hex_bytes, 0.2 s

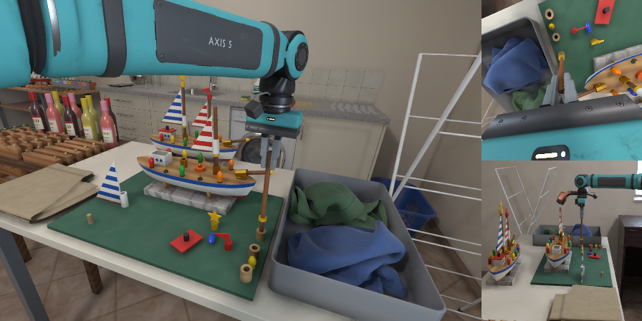R 76 210 479, 0 100 0, -92 0 38, 11. Base. Camera 443, 2 40 92, 100 -5 0

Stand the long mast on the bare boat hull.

803810720800800800FFF800800800
